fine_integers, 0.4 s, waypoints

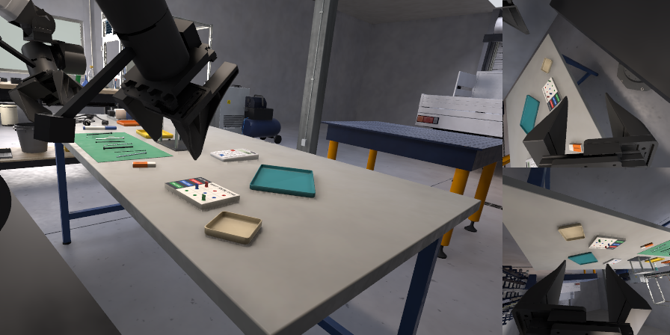R 303 -222 164, 66 25 -71, -19 97 16, 71. L 259 166 164, 2 -69 -72, -71 50 -50, 67. Camera 84 -553 241, 73 64 -26, 68 -73 9
30256,-22235,16433,-1525,23787,2844,7103,25862,16643,16421,10423,-24715,10070,6681

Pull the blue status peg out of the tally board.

32617,-21464,17270,-1116,24556,4608,6800,29475,14063,15951,8880,-26762,8635,5881
